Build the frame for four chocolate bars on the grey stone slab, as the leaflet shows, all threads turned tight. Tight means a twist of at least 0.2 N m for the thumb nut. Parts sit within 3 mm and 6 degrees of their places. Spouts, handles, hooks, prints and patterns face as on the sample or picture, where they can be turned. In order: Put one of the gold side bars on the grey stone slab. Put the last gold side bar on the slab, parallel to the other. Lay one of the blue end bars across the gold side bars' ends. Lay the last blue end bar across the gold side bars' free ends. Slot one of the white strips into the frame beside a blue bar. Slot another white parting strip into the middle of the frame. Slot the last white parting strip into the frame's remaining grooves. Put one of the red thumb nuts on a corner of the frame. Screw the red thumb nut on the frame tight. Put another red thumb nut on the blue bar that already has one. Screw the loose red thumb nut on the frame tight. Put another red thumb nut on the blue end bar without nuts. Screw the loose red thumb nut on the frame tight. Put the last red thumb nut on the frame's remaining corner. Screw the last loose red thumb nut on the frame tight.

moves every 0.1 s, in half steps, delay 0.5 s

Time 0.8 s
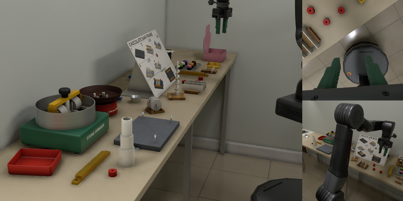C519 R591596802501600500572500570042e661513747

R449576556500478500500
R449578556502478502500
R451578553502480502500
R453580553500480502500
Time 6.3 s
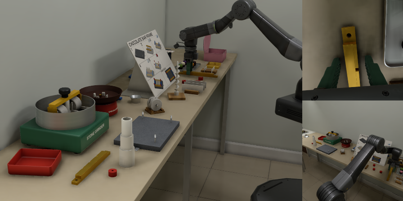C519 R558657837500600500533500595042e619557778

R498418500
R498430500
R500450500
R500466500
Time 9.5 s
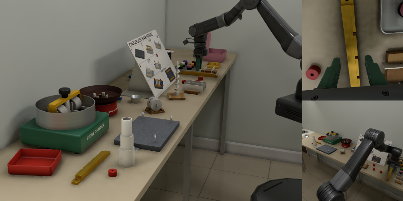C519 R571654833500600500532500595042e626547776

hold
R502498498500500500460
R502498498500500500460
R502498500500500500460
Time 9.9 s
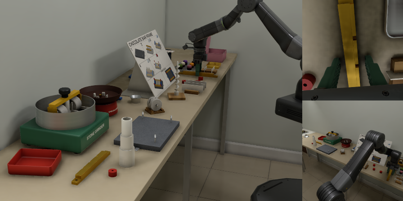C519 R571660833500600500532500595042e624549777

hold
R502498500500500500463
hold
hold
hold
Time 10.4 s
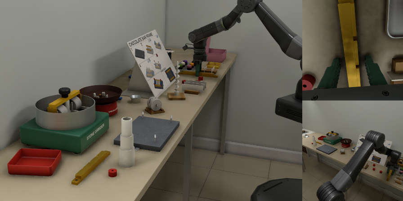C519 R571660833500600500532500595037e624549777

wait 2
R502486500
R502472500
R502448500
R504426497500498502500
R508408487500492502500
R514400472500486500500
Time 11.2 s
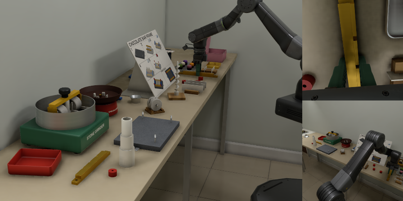C519 R571659833501600500532500595020e624549777

R520404453500476500500
R526410440500468500500
R531418431500466500500
R532420427500466498500
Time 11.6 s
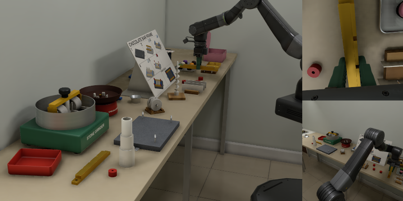C519 R572645832500600500529500596020e629542773

R534424424498464498500
R533426423498464500500
R535430420500464500500
R535436418500464500500
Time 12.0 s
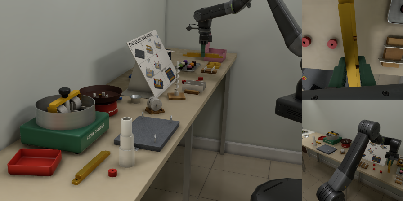C519 R577626820499600501508499600020e639528762

R532446427500468500500
R528456439500474500500
R520470457498482500500
R512480472498490500500
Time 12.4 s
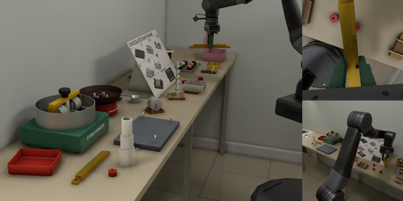C519 R584610803500600500481500598020e652517750

R507490489
hold
R502498500
hold
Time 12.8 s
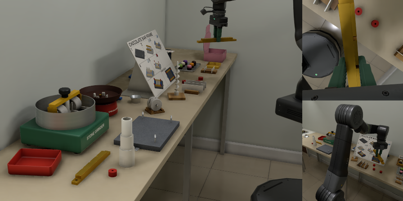C519 R589601790500600500462500592020e663511742

hold
B500505500
B499513500
B498522500
B498530500
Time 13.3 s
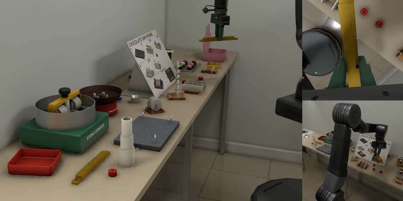C519 R590600788500600500460500592020e664511741

B498539500
B497546500
B496553501
B496558501
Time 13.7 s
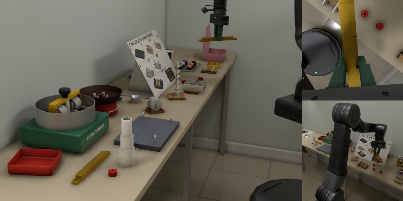C519 R586600785499600500460500592020e660511738

B496562500
B496566500
B496568500
B496570501
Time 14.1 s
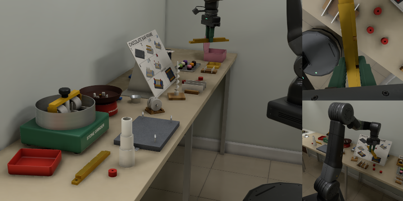C519 R572600772500600500460500592020e645511725

B495569501
B495568500
B496566500
B496562500
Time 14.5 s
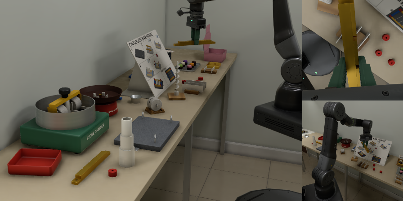C519 R550600753500600500460500592020e624511706

B496557501
B497551500
B497545500
B497538500
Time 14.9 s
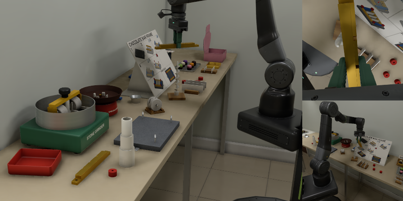C519 R527600733500600500460500592020e602511686

B498530501
B499521500
B499511500
hold
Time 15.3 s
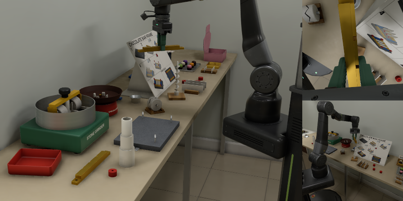C519 R510600718500600500460500592020e585511671

hold
hold
hold
R503500490500498500500
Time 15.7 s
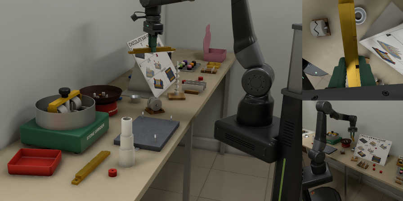C519 R503600712500600500460500592020e577511665

R507502479500494500500
R510508458500488500500
R512512438500482500500
R515520419500478500500
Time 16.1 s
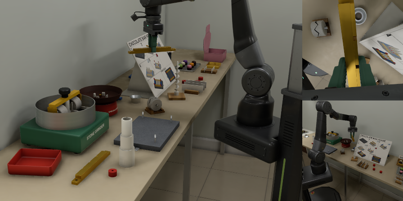C519 R503600712500600500460500592020e577511665

R517526407500474500500
R519530403500472500500
R517534403498472500500
R517540405498470500500
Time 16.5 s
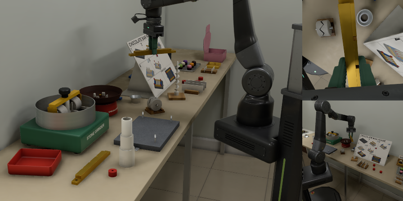C519 R504602703500600500452500588020e580510661

R517542407500470500500
R518546409500472500500
R516550409498472500500
R514552411498472500500
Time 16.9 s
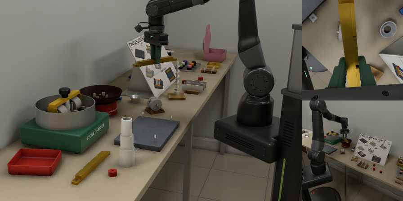C519 R508609682500600500436500576020e585508655

R515554415498472500500
R515556417500472500500
R515558419500472500500
R512552430498476500500
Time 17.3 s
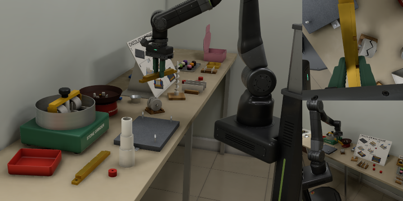C519 R511620662500600500420500560020e586508650

R510542444498480500500
R507528463500486500500
R505516477500492500500
R503506492
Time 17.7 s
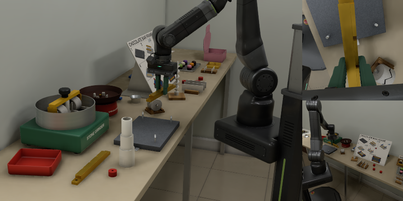C519 R514632644500600501409500542020e581509644

hold
hold
hold
hold
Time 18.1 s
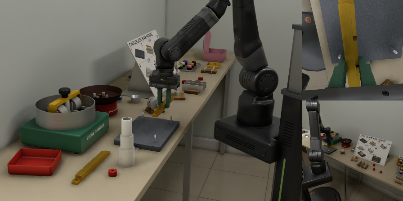C519 R515640634500600501405500532020e576511639

hold
R500500502
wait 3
R501498492
R502500482500500502500
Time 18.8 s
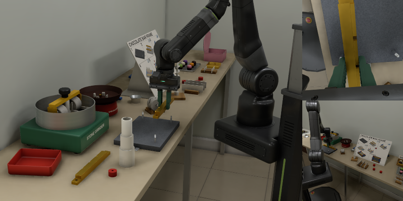C519 R515640634500600500405500532020e576511639

R501500462
R501502445501500504500
R498502430501500506500
R500502425501500506500
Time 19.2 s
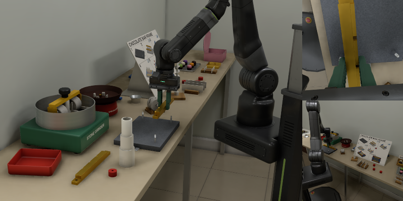C519 R515640634500600500405500532020e576512639

R501506435
R500512454500500502500
R499518476
R501522492
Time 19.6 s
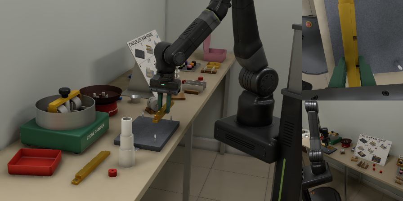C519 R515641622497600501405497532020e576512634

R502520500500500502500
R502516502
R502512502504500501500
R502510502508500499500
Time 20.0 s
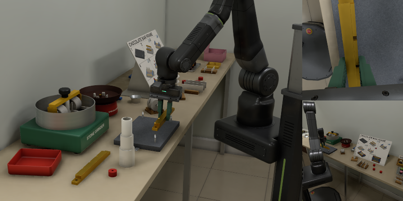C519 R514644611495600502405495532020e574514628

R502512502508500499500
R502514502
R502516502499500496500
R502518502495500495500
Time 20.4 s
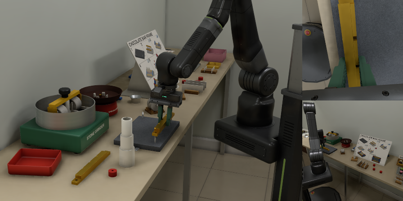C519 R514648611494600503405493532020e571516626

R502516502491500493500
R502512502491500495500
R502508502494500497500
R502506500495500497500
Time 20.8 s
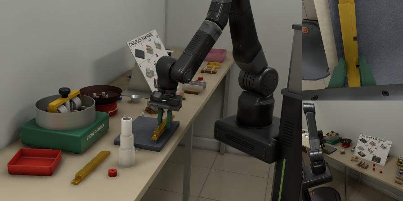C519 R514651611495600506406494532020e569517623

hold
hold
hold
R502500502498500500514
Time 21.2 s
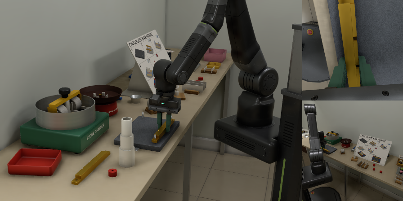C519 R515655611499600501405499532020e565519623

hold
hold
hold
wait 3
R500498500
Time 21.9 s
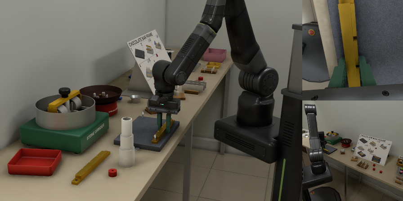C519 R515655611500600501405500532020e565519623

R500492500
R500484500
R500466500
R496446499
R477436491500500500508
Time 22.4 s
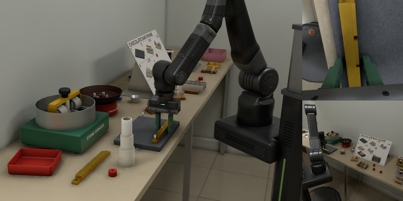C519 R515655611500600500405500532034e565519623

R447442479
R421454469
R408468464
R406478461
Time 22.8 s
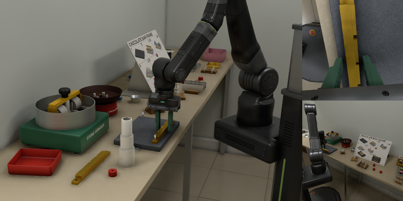C519 R514650611500600500405500532034e569516626

R407482456
R410486448
R415488441
R418492435
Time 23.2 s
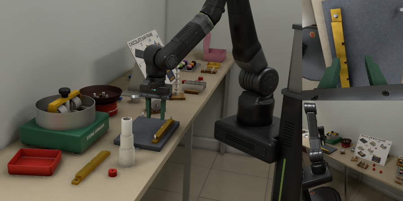C519 R501638605500600500405500532042e565518625

R422494430
R427496427
R429498425
R432502420
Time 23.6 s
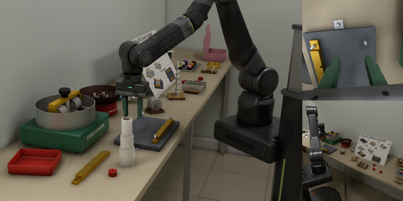C519 R481635595501600500405501532042e553527618

R438508416
R453516412
R475530409
R499538417
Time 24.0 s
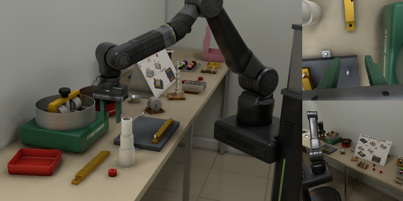C519 R464634579501600501405501533042e542541609

R515540433
R520532455
R518522471
R510510486
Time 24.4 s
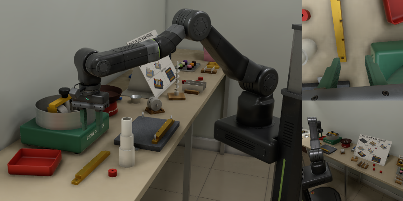C519 R452637560501600501405501533042e534559597

hold
R502500502
hold
hold
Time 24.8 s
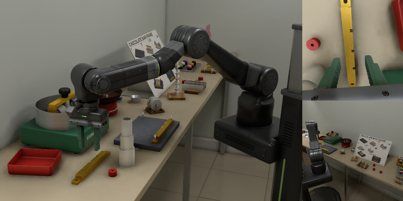C519 R455645547500600501405500533042e535565590

R501506506
R501518508500502500500
R502530512500504500500
R500538512
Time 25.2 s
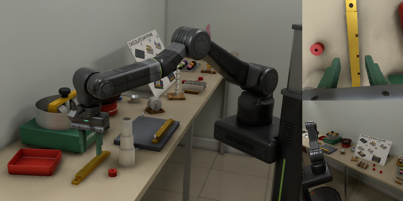C519 R456646546500600500405500533042e535566590

R499542510
R501540506
R502530502
R502520502
R502512502
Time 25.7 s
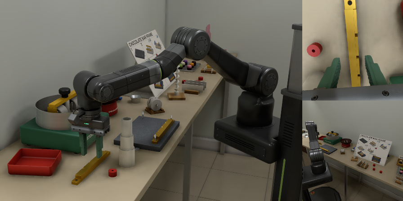C519 R456651547500600500406500534042e534567590

hold
hold
R500498502500502500460
R500498502500502500460
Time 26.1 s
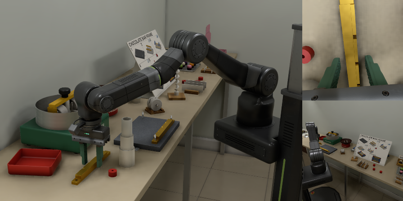C519 R456659548500600500406500534042e533569590

R500498502500500500460
hold
R502498502498500500480
hold
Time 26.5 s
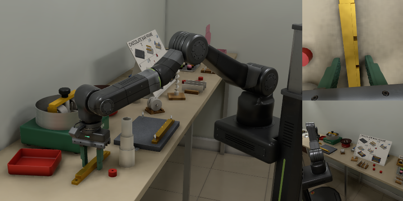C519 R456660548500600500406500534042e533570589

hold
R500498502
hold
hold
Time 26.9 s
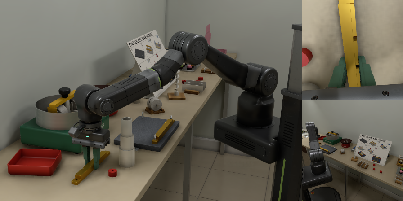C519 R456660548500600500406500535020e533569590

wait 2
R500488502
R500474502
R500448502
R501428506
R500418526
R499420551500502500500
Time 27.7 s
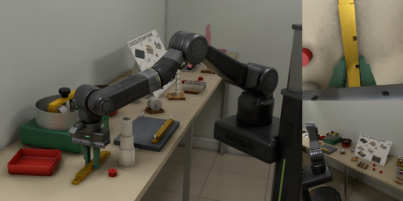C519 R456659548500600500406500535020e533569590

R506442574500520500500
R519468580502542500500
R533484566502564500500
R545486546500578500500
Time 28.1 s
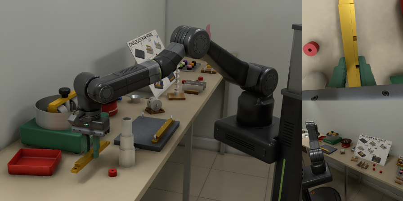C519 R456646550500600500406500535020e535562592

R549488536500584500500
R549488534500584500500
R549488534500584498500
R551488535500584498500
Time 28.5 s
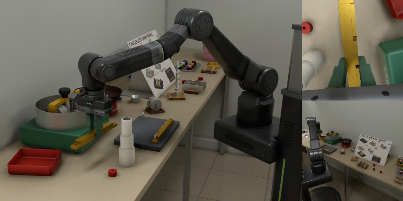C519 R459638565500600500420500560020e539548602

R549490536500584500500
R549490534500584500500
R549488532500584498500
R549488534500584498500
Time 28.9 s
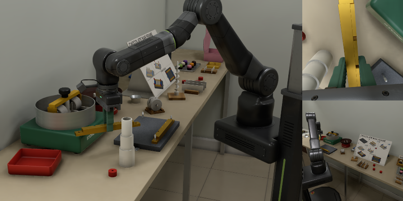C519 R469636572500600500471500596020e547538607

R549488534500584500500
R549488534500586500500
R549488534500586500500
R547490534500584498500
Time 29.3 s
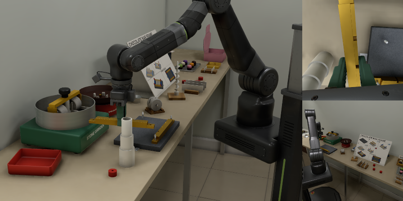C519 R480634580500600500534500594020e554529612

R543492534500584498500
R535498538502584500500
R518508540502582500500
R496518541500576500500
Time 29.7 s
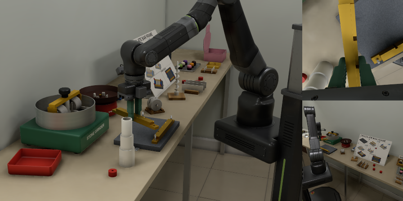C519 R490632587500600500584501555020e562522618

R471530536500554500500
R455534526500530500500
R460528516500512500500
R473516510
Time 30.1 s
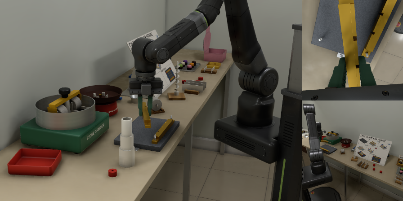C519 R497632594500600500600500495020e567518622

R488504504
hold
hold
R501498508
